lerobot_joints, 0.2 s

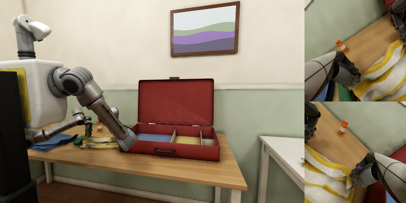R joints 24 25 -43 109 13 -75 38, 601 -101 71, 1 0 -100, 95 31 1, 0, tips 18 49 132, 26 55 136, 6 60 135, -11 51 131. L joints 16 14 -43 112 -11 -94 58, 546 101 69, 0 0 -100, -98 -21 0, 0, tips 17 -42 134, 25 -53 135, 9 -53 135, -11 -51 131. Torso joints 815. Base. Camera -506 -756 509, 95 29 -14, 29 -96 -2
{"right_j1.pos": 23.8, "right_j2.pos": 25.2, "right_j3.pos": -43.2, "right_j4.pos": 108.7, "right_j5.pos": 12.7, "right_j6.pos": -75.1, "right_j7.pos": 38.0, "right_grip.pos": 0, "right_thumb_x.pos": 18.5, "right_thumb_y.pos": 49.3, "right_thumb_z.pos": 132.4, "right_index_x.pos": 26.2, "right_index_y.pos": 54.6, "right_index_z.pos": 135.7, "right_middle_x.pos": 6.0, "right_middle_y.pos": 60.4, "right_middle_z.pos": 134.9, "right_ring_x.pos": -11.3, "right_ring_y.pos": 51.2, "right_ring_z.pos": 131.1, "left_j1.pos": 15.7, "left_j2.pos": 13.6, "left_j3.pos": -42.8, "left_j4.pos": 111.5, "left_j5.pos": -11.2, "left_j6.pos": -93.9, "left_j7.pos": 58.2, "left_grip.pos": 0, "left_thumb_x.pos": 17.1, "left_thumb_y.pos": -41.9, "left_thumb_z.pos": 133.9, "left_index_x.pos": 25.1, "left_index_y.pos": -53.0, "left_index_z.pos": 135.3, "left_middle_x.pos": 8.8, "left_middle_y.pos": -53.4, "left_middle_z.pos": 135.5, "left_ring_x.pos": -11.4, "left_ring_y.pos": -51.4, "left_ring_z.pos": 131.1, "t1.pos": 814.7, "forward.pos": 0.0, "left.pos": 0.0, "turn_left.pos": 0.0}

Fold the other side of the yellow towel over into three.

{"right_j1.pos": 24.9, "right_j2.pos": 24.5, "right_j3.pos": -43.2, "right_j4.pos": 106.3, "right_j5.pos": 13.1, "right_j6.pos": -74.0, "right_j7.pos": 37.7, "right_grip.pos": 0, "right_thumb_x.pos": 22.2, "right_thumb_y.pos": 79.0, "right_thumb_z.pos": 115.8, "right_index_x.pos": 19.3, "right_index_y.pos": 33.1, "right_index_z.pos": 124.7, "right_middle_x.pos": 5.7, "right_middle_y.pos": 49.6, "right_middle_z.pos": 129.4, "right_ring_x.pos": -11.3, "right_ring_y.pos": 51.2, "right_ring_z.pos": 131.1, "left_j1.pos": 16.2, "left_j2.pos": 14.2, "left_j3.pos": -43.2, "left_j4.pos": 110.4, "left_j5.pos": -11.3, "left_j6.pos": -92.8, "left_j7.pos": 59.0, "left_grip.pos": 0, "left_thumb_x.pos": 21.9, "left_thumb_y.pos": -78.3, "left_thumb_z.pos": 115.0, "left_index_x.pos": 19.0, "left_index_y.pos": -31.2, "left_index_z.pos": 123.7, "left_middle_x.pos": 5.0, "left_middle_y.pos": -40.5, "left_middle_z.pos": 128.4, "left_ring_x.pos": -11.5, "left_ring_y.pos": -51.8, "left_ring_z.pos": 131.4, "t1.pos": 814.5, "forward.pos": 0.0, "left.pos": -0.2, "turn_left.pos": 0.0}
